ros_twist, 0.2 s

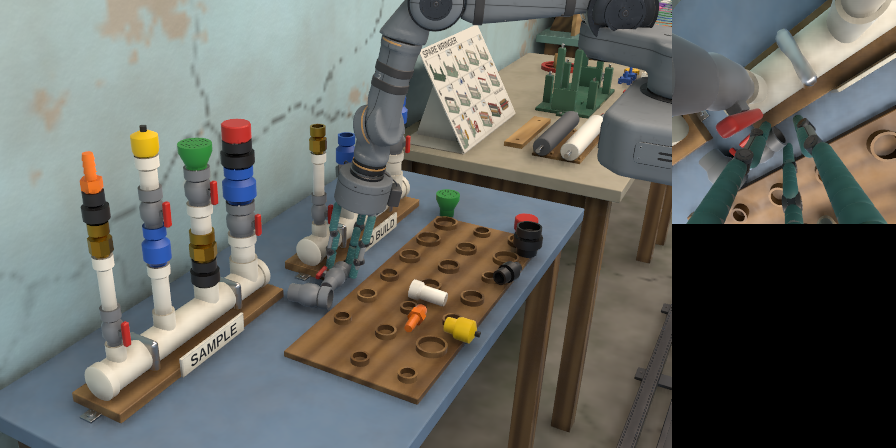R 608 99 788, 20 4 -98, 15 -99 -1, 41. Base. Camera -55 1245 1504, 46 -78 -43, -86 -51 0

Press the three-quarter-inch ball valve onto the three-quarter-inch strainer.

twist: {linear: {x: -0.003, y: 0.002, z: 0.071}, angular: {x: 0.00, y: 0.00, z: 0.00}}
gripper: {position: 0.036}
cmd_vel: {linear: {x: 0.000, y: 0.000}, angular: {z: 0.00}}
